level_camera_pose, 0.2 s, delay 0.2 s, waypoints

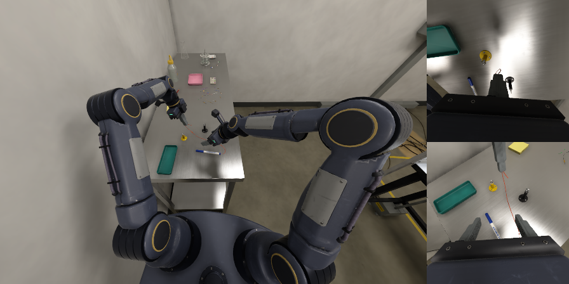R -21 535 445, -54 75 37, 58 0 82, 77. L -155 553 566, 29 95 -8, 27 0 96, 0. Camera 1494, 0 79 62, 100 0 0
R495634361446575537558500582077 L461638392529595492527500596000

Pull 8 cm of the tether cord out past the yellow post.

R477639371446575538557500582077 L445641389537593492523499597000
